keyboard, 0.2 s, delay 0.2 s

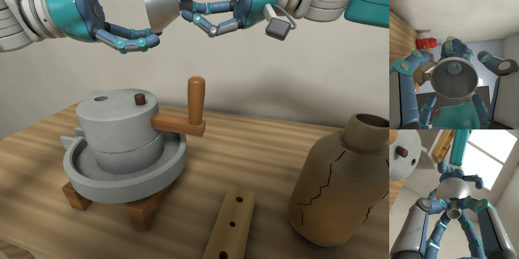R -10 -16 331, -99 7 -9, -9 -95 28, 16, tips 0 -15 122, 15 0 123, 0 14 123, -14 0 123. L -68 -10 325, 99 -8 9, -12 -76 64, 94, tips 0 54 124, 54 0 123, 0 -54 123, -54 0 123. Base. Head -18 32. Camera 337, 0 53 85, 100 0 0

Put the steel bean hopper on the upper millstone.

R> x15 L> r1 x10 thumb 0 -7 0 index -5 0 0 middle 0 5 0 ring 6 0 0
